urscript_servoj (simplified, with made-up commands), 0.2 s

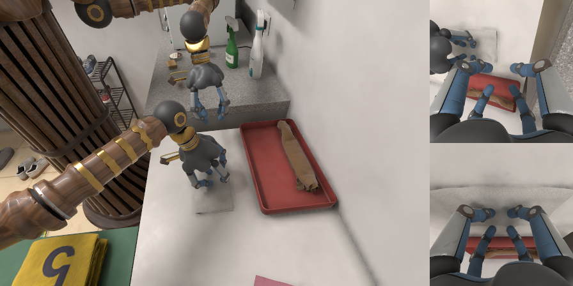R joints 44 78 -97 115 61 -76 4, 681 -96 848, 31 14 -94, 31 92 24, 44, tips 0 -32 179, 31 0 179, 0 32 179, -31 0 179. L joints 47 92 -92 125 79 -71 60, 615 76 959, 24 -24 -94, -90 30 -31, 59, tips 0 40 178, 40 0 179, 0 -39 179, -39 0 179. Torso joints 251. Base. Camera 834 -444 1419, -26 62 -74, 94 33 -5
right: servoj([0.7713, 1.3624, -1.6867, 2.0133, 1.0644, -1.3245, 0.0781])
right: rq_move(198)
right: set_thumb([0.000, -0.032, 0.179])
right: set_index([0.031, 0.000, 0.179])
right: set_middle([0.000, 0.032, 0.179])
right: set_ring([-0.031, 0.000, 0.179])
left: servoj([0.8205, 1.6095, -1.5990, 2.1823, 1.3852, -1.2325, 1.0513])
left: rq_move(178)
left: set_thumb([0.000, 0.040, 0.178])
left: set_index([0.040, 0.000, 0.179])
left: set_middle([0.000, -0.039, 0.179])
left: set_ring([-0.039, 0.000, 0.179])
set_torso([0.251])
set_base([0.000, 0.000, 0.0000])

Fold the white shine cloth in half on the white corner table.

right: servoj([0.7714, 1.3611, -1.6879, 2.0127, 1.0628, -1.3237, 0.0780])
right: set_index([0.032, 0.000, 0.179])
right: set_ring([-0.032, 0.000, 0.179])
left: rq_move(177)
left: set_index([0.040, 0.000, 0.178])
left: set_middle([0.000, -0.040, 0.179])
left: set_ring([-0.040, 0.000, 0.179])
set_base([0.000, 0.000, 0.0003])
